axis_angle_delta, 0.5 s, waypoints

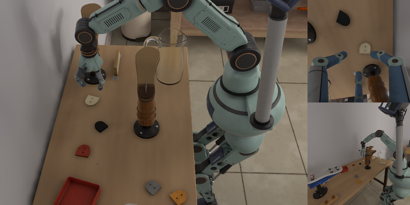R 561 44 140, 0 0 -100, 70 -71 0, 66, tips 0 -41 147, 36 20 147, -35 21 147. Base. Camera 315 1066 1144, 0 -67 -74, -100 -1 1

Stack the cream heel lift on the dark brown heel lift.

position: 2.7 -1.8 -9.4; rotation: 0.06 -0.20 -0.98 2.5; gripper: 6.6; thumb: 0.0 0.0 0.0; index: 0.0 0.0 0.0; middle: 0.0 0.1 0.0
base: 0.0 0.0 0.0
